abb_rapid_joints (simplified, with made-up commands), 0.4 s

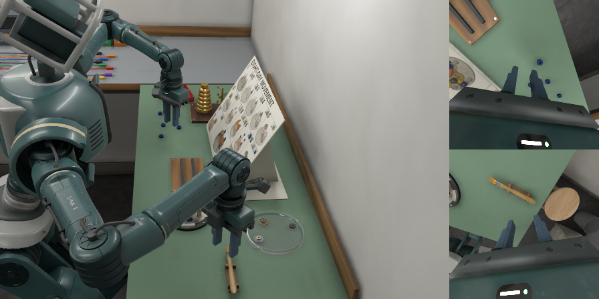R joints 95 75 -84 110 -85 100 1, 400 -369 141, 0 0 -100, 56 -83 0, 40. L joints 111 71 -113 127 94 -83 94, 351 283 81, 0 -2 -100, -64 77 -1, 26. Torso joints 330. Base. Camera 201 -1179 935, 18 82 -55, 98 -19 5
T_ROB_R: MoveAbsJ [95.0,75.2,-83.8,110.0,-84.8,99.9,1.3], v10, fine, tool0;
T_ROB_R: g_MoveTo 39.8;
T_ROB_L: MoveAbsJ [111.1,71.5,-112.9,127.4,94.1,-83.0,94.0], v10, fine, tool0;
T_ROB_L: g_MoveTo 25.9;
Set_torso [330.2];
Set_base [0.0,0.0,0.0];

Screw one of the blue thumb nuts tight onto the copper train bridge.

T_ROB_R: MoveAbsJ [94.9,75.2,-83.8,110.0,-84.9,99.9,1.3], v10, fine, tool0;
T_ROB_L: MoveAbsJ [108.6,86.1,-113.8,124.6,88.6,-84.7,98.0], v300, fine, tool0;
Set_base [0.0,0.2,0.0];
